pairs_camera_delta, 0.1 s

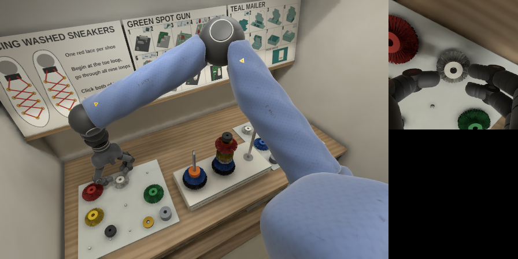R -321 194 807, 4 73 68, 69 -51 51, 37, tips 0 -30 158, 15 29 160, -15 30 160. Base. Camera 1542, -2 -73 -68

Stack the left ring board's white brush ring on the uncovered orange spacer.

position x=+0 y=+0 z=+0 rotation rx=+0.1 ry=-0.2 rz=+0.2 grip=-1 thumb thumb_x=+0 thumb_y=+0 thumb_z=+0 index index_x=+0 index_y=+0 index_z=+0 middle middle_x=+0 middle_y=+0 middle_z=+0 | base forward=+0 left=+0 turn_left=+0.0
